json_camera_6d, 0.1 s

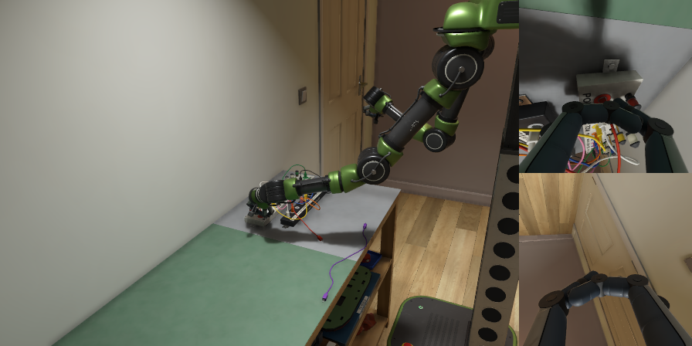R 569 -297 2064, -11 16 98, -98 -21 -7, 0, tips 0 -18 146, 12 -22 97, -12 20 146. L 1 166 1634, 0 58 81, -85 -42 31, 0, tips 0 18 145, 12 21 97, -12 -20 146. Base. Camera 1624, -7 -92 -39
{"right": {"position": [0.569, -0.297, 2.064], "rotation": [-0.190, 0.965, -0.179, -0.976, -0.206, -0.072], "gripper": 0.000, "thumb": [0.000, -0.018, 0.146], "index": [0.012, -0.022, 0.097], "middle": [-0.012, 0.020, 0.146]}, "left": {"position": [0.001, 0.166, 1.634], "rotation": [-0.522, 0.696, -0.493, -0.853, -0.424, 0.306], "gripper": 0.000, "thumb": [0.000, 0.018, 0.145], "index": [0.012, 0.021, 0.097], "middle": [-0.012, -0.020, 0.146]}, "base": [0.000, 0.000, 0.000]}

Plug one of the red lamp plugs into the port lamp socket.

{"right": {"position": [0.569, -0.297, 2.064], "rotation": [-0.190, 0.965, -0.179, -0.976, -0.206, -0.072], "gripper": 0.000, "thumb": [0.000, -0.018, 0.146], "index": [0.012, -0.021, 0.097], "middle": [-0.012, 0.020, 0.147]}, "left": {"position": [0.001, 0.165, 1.630], "rotation": [-0.523, 0.695, -0.493, -0.853, -0.424, 0.305], "gripper": 0.000, "thumb": [0.000, 0.018, 0.145], "index": [0.012, 0.021, 0.098], "middle": [-0.012, -0.020, 0.147]}, "base": [0.000, 0.000, 0.000]}
